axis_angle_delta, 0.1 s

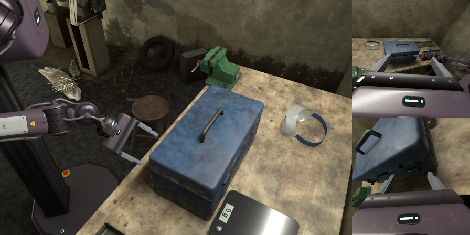R 398 -387 133, 73 -23 -64, -63 -59 -51, 88. L 402 30 501, 28 -89 -35, -92 -35 16, 110. Camera 362 -947 786, 17 71 -69, 97 -24 -1

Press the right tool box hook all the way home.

right position: 0.8 -0.2 -0.2; rotation: 0.87 -0.50 0.02 0.2
left position: 0.0 0.0 0.0; rotation: -0.29 -0.96 -0.05 0.1
